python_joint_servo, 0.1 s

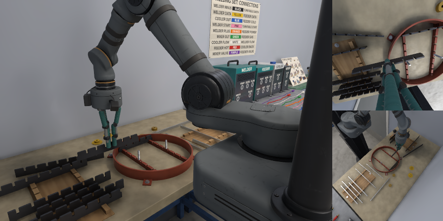R joints -20 4 31 109 -12 47 -26, 549 154 96, 0 0 -100, 50 -86 0, 11. Torso joints 792. Base. Camera -123 482 440, 72 -63 -30, -66 -75 -1
arm.servo_j([-0.347, 0.062, 0.544, 1.898, -0.207, 0.812, -0.456])
arm.gripper.move(0.011)
torso.move(0.792)
base.move(0.000, 0.000, 0.000)

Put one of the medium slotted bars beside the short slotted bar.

arm.servo_j([-0.260, 0.082, 0.538, 1.906, -0.214, 0.811, -0.557])
arm.gripper.move(0.000)
